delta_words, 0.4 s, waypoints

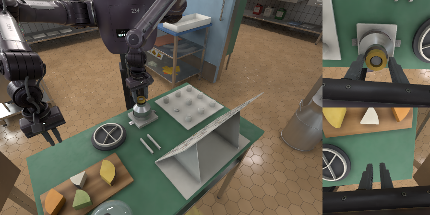R -375 495 381, 0 100 -1, -80 -1 -59, 13. L -101 532 666, 0 100 0, -83 0 -56, 49. Base. Camera 1505, 0 67 75, 100 0 0

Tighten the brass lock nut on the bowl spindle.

R right 0 tipaway 0 L right 0 ccw 48 B500500500
